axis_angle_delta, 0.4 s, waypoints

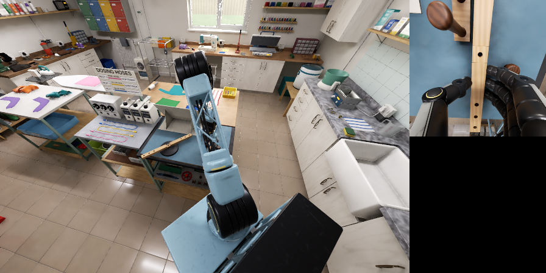R 550 -311 58, 0 0 -100, -77 -64 0, 24, tips 0 -24 174, 30 24 178, 0 24 178, -30 24 177. Base. Camera 4 155 947, 54 -41 -73, -61 -79 0

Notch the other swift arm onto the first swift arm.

position: -0.1 0.0 14.4; rotation: -0.76 0.36 0.53 0.1; gripper: 1.0; thumb: 0.0 1.5 -0.5; index: 0.0 -0.9 -0.3; middle: 0.0 -0.9 -0.3; ring: 0.0 -0.9 -0.3
base: 0.0 0.0 0.0
